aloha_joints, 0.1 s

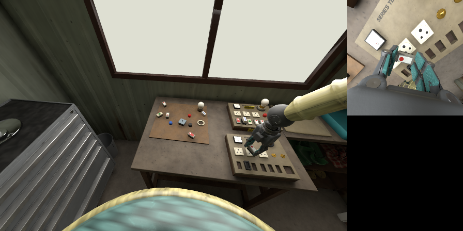R joints 149 28 0 131 120 27 99, 541 -326 116, 1 1 -100, -85 -53 -1, 44. Torso joints 641. Base. Camera 130 13 692, 70 12 -71, 17 -99 0
[2.598, 0.485, 0.007, 2.286, 2.099, 0.474, 1.735, 0.39, 0.641, 0.000, 0.000, 0.000]

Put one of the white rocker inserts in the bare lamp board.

[2.668, 0.516, -0.136, 2.304, 2.116, 0.451, 1.802, 0.29, 0.641, 0.000, 0.000, 0.000]
